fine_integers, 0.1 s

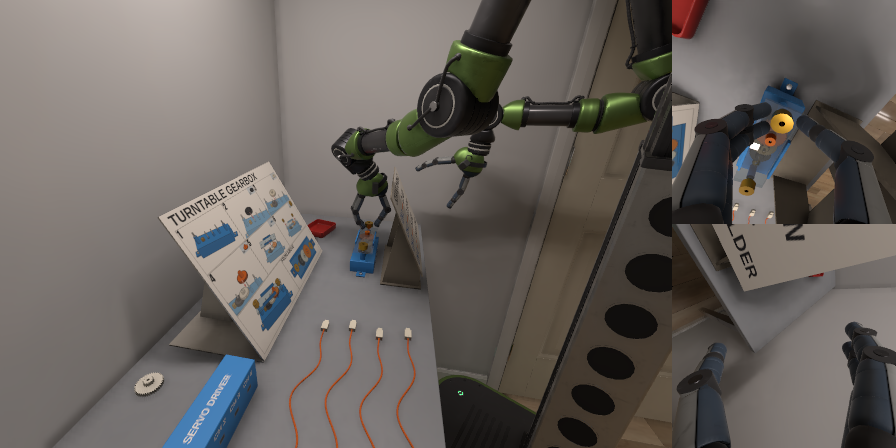R 357 -147 182, 68 19 -71, 68 18 71, 126, tips 0 -75 146, 12 74 147, -12 74 147. L 467 40 84, 1 0 -100, -66 -75 -1, 28, tips 0 23 145, 12 -22 147, -12 -23 147. Base. Camera -22 749 443, 61 -69 -39, -75 -66 1
35668,-14682,18169,15479,20159,8364,12610,0,-7490,14557,1152,7365,14674,-1152,7365,14673,46669,3957,8375,-29389,11016,-163,2788,0,2266,14508,1151,-2213,14685,-1151,-2252,14676,0,0,0

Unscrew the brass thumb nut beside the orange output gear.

35639,-14704,18179,15473,20156,8371,12610,0,-7483,14560,1151,7360,14675,-1152,7360,14675,46522,4109,8410,-24975,19025,-24,2813,0,2296,14516,1151,-2251,14699,-1151,-2270,14671,-15,-10,-2
